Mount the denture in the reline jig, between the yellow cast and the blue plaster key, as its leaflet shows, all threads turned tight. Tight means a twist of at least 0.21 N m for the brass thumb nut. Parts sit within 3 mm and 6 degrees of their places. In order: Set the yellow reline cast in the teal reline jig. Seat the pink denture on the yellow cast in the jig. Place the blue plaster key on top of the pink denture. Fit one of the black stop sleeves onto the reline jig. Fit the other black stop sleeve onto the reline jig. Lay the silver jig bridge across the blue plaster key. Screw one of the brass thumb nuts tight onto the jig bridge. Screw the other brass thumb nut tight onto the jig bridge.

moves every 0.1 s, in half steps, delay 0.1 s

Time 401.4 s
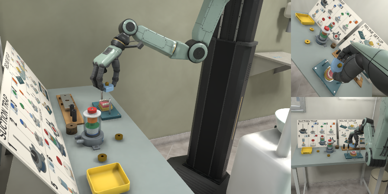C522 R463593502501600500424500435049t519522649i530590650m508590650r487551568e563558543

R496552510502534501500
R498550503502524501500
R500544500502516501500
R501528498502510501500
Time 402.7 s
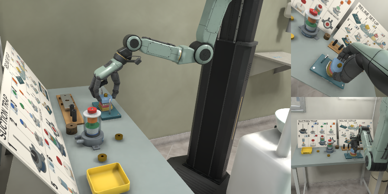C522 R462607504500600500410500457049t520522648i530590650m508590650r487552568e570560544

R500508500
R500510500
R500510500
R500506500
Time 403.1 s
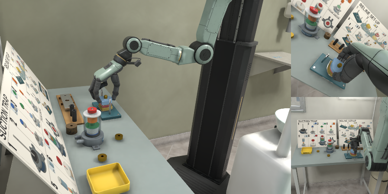C522 R462609504500600500410500457049t520522648i530590650m508590650r487552568e570560544

R500502500
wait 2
Rt500511499i500494499m500495499
Rt500503500i500498500m500498500
Rt500499500i500501500m500501500
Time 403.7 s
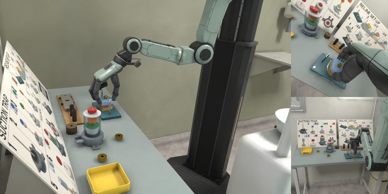C522 R462610504500600500410500457049t520521648i531590650m508590650r487552568e570560544

R500496500
R500482500i500501500m500501500
R498466499t500499500i500501500m500501500
R493446496t500497500i500504500m500504500
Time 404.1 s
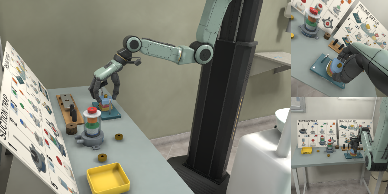C522 R462608504500600500410500457052t520520648i531591650m508591650r487552568e570560544

R483436489500502500500t500493500i500507500m500507500r500498504
R453458473500506500500t500492500i500508500m500508500r500497507
R422490455500510500500t500495500m500506500r500497508
R408514447500510500500r500499507
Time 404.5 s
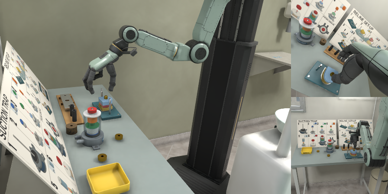C522 R455597500500600500408500460067t520513649i531599650m508599650r487549573e563558542

R408524447500508500500r500500505
R420524454499508502500
R435520461499506502500r500500502
R450516471499506502500
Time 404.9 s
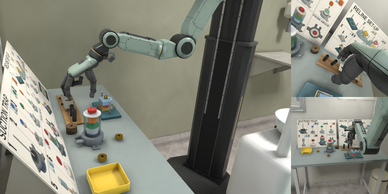C522 R436602488501600500406501466069t520512648i531600650m508601650r487549579e545551534

R463510479
R483508489
R495502497
R502500501
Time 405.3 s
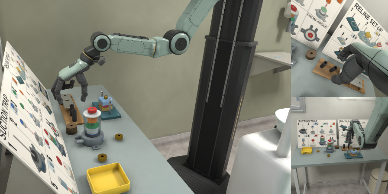C522 R430604485501600500405501468069t520512648i531600650m508601650r487549580e537547530

hold
hold
hold
R500510500t500504500i500496500m500497500
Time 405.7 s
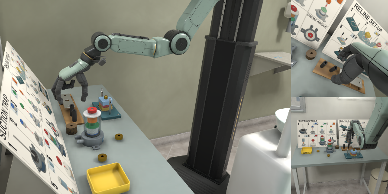C522 R430604485500600500405500468069t520512648i531600650m508601650r487549580e537547530

R500520500t500508500i500493500m500493500
R500524500t500511500i500490500m500490500
R500524500t499511500i500489500m500489500
R500524500t499510500i500489500m500489500
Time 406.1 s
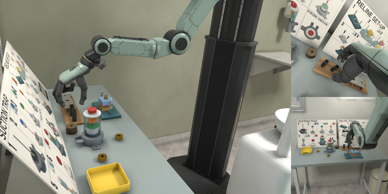C522 R430607485500600500405500468056t520518649i531594650m508594650r487549580e537547530

R500520500t500508500i500495500m500495500
R500510500t500502500i500496500m500495500
Rt500502500
Ri500497500
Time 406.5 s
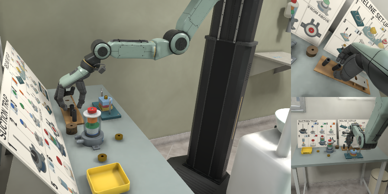C522 R430611485500600500405500468036t519528649i531584650m508584650r487549580e537547530

Rt500500501i500499500
Rt500501500i500499500m500499500
Rt500501500i500499500
Rt500505500i500495500m500495500
Rt500506500m500495500
Rt500506500i500495500m500495500
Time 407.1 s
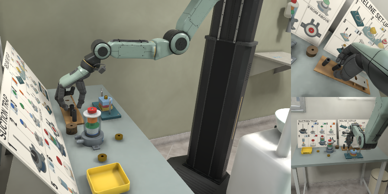C522 R430611485500600500405500468031t519530649i531581650m508581650r487549580e537547530

Rt500506500i500495500m500495500
Rt500505500i500495500m500495500
Rt500505500i500495500m500495500
Rt500505500i500495500m500495500
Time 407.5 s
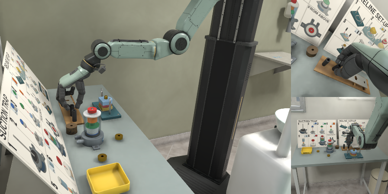C522 R430611485500600500405500468017t520538649i531574650m508574650r487549580e537547530

Rt500505500i500495500m500495500
Rt500501500i500494500m500494500
Rt500504498i500498499m500499499
Rt501508497i499498498m500498498r500500497
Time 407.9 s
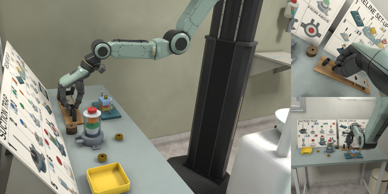C522 R430611485500600500405500468010t519540650i531569651m508569651r487549580e537547530

Rt501511497r500500496
R500498500i499497499m499497499
R500484500t501507498i499496499r500500497
R502466501i499495499m499496498r500500497
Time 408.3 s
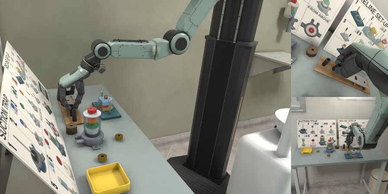C522 R430611485500600500405500468008t519543648i531570650m508570650r487549576e537547530

R506448506m500496498r500500497
R512436515500498500500r500501497
R529434537500496500500t502507498r500501497
R549442562500494500500
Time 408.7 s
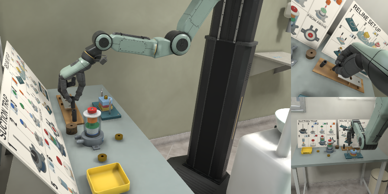C522 R431601486500600500405500468008t519542648i531570650m508569649r487549573e539548531

R561456576501492498500r500501497
R564466583501492498500
R563472580501494498500
R560476574501494498500r500501498
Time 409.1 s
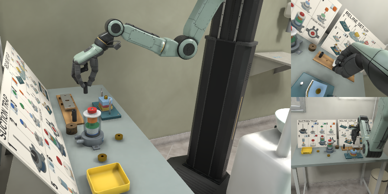C522 R443590502499600500407499463008t519542648i531570650m508569649r487550569e550554539

R550484563501494498500
R539494551
R524510534502496497500
R513522517
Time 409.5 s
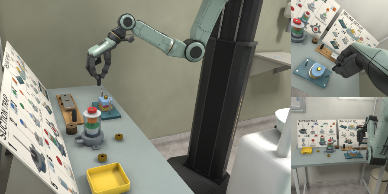C522 R454586515499600500409499460008t519542648i531570650m508569649r487551567e560558545

R505518508
hold
R500500500
hold
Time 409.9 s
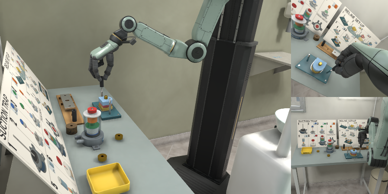C522 R456589518500600500409500458008t519542648i531570650m508569649r487551567e562558545

R500500500497500501500
R502504501493500503500
R503508502491500504500
R503510502493500503500
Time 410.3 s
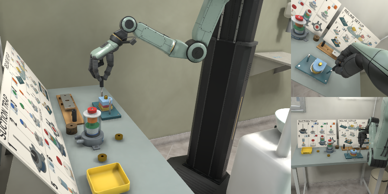C522 R456590518499600498409498458008t519542648i531570650m508569649r487551567e563559546

R502510501
R500510500
R500510500
R500510500
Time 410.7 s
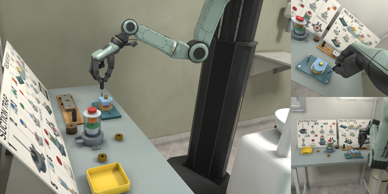C522 R456592518498600495409496458008t519542648i531570650m508569649r487551567e565559546

R500508500
hold
R500502500
hold
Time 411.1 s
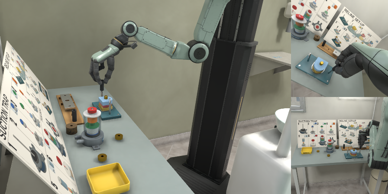C522 R456594518498600495409496458008t519542648i531570650m508569649r487551567e565559546

Ri499494498m500498499
R500502500
R500512500
R500526500t502505499i499495498
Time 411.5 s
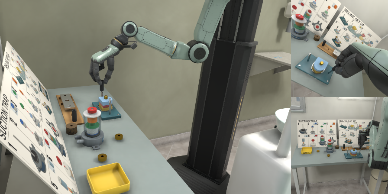C522 R456594518498600495409496458008t519542648i531569650m508569649r487551567e566559546

R502540501t502504499i499496498r500500501
R502550501i499496499m500499500r500500502
R500548500r500499503
R501540498t501505499
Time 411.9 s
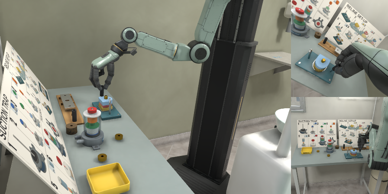C522 R456601518498600495409496458008t519542648i531569650m508569649r487551568e567559547

R501530498t501506499m500498499r500500501
R500522500t501505499
R500512500t502506499
Rr500500499
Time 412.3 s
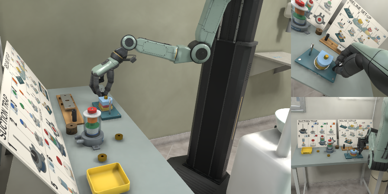C522 R456609518498600495409496458008t519542649i531569650m508569650r487551570e568560547

hold
hold
Rt501503499i499498499m500499499
Rt499500500i500499500m500499500r500500501
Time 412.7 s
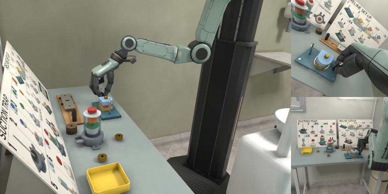C522 R456610518498600495409496458008t520542649i531569650m508569650r487551569e568560547

R500498500t500499500i500501500m500501500
R500494500t500499500
R500482500t500499500i500501500m500501500
R500470500t500499500i500501500m500502500
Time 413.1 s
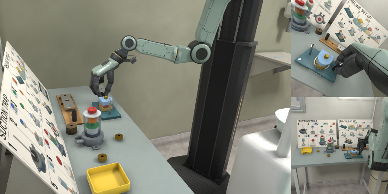C522 R456609518498600495409496458010t519541649i531571650m508571650r487551570e568560547

R499454497503500499500t500495500i500506500m500506500
R496440491504500498500t500492500i500509500m500509500r500499504
R485442467507504497500t500490500i500511500m500510500r500499506
R473454442507506497500t500490500i500510500m500510500r500499506
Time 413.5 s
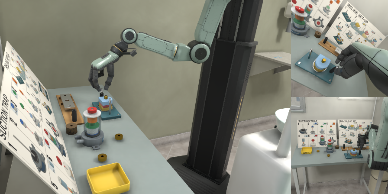C522 R456600517498600497409497458020t519537649i531576650m508576650r487550571e566559546

R462478422504504498500r500499506
R457504411501504498500r500499504
R456514408500506500500
R457514411500506500500
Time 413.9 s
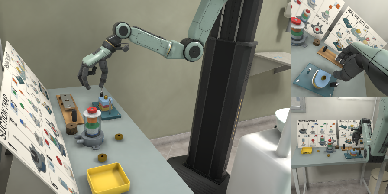C522 R449594504500600500408500462038t519527649i531585650m508585650r487549578e555556540

R459514412499506502500
R459514415499504502500
R464518425499504502500
R471522441499504502500
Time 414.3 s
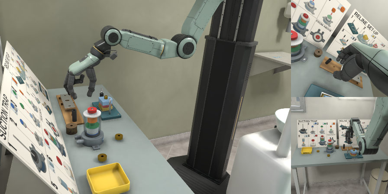C522 R439598482501600501406501466040t519527649i531586650m508586650r487549579e544550531

R484528466
R494528487499502502500
R501518498
hold
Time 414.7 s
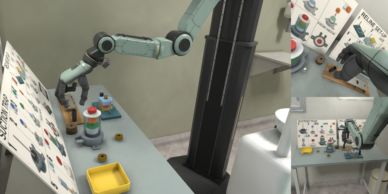C522 R435603473500600501405501468040t519527649i531586650m508586650r487549579e539547525

hold
hold
R500510500t501503500i500497500m500498500
R500520500t501504500m500499500
